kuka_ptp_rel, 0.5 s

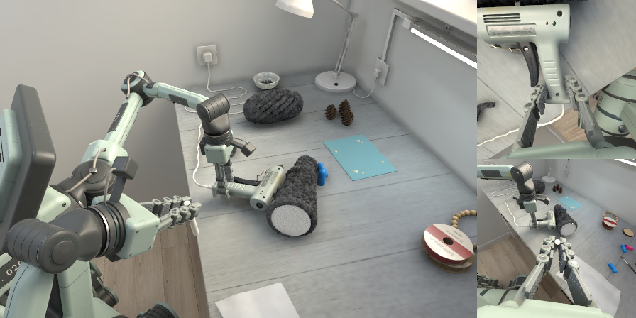R joints 90 10 -46 108 -88 76 18, 385 194 285, 3 84 -54, 99 -8 -6, 9. L joints 71 119 -51 130 -70 97 35, 274 458 60, 7 2 -100, 33 -95 1, 36. Torso joints 172. Camera 687 -90 718, -43 64 -64, 84 53 -4

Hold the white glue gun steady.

R: PTP_REL {A1 -3.64, A2 -0.71, A3 0.46, A4 3.61, A5 -2.01, A6 -4.35, A7 -25.35}
R: GRIP(0.0)
L: PTP_REL {A1 1.69, A2 1.70, A3 6.09, A4 -3.01, A5 6.97, A6 1.63, A7 -8.57}
L: GRIP(0.0)
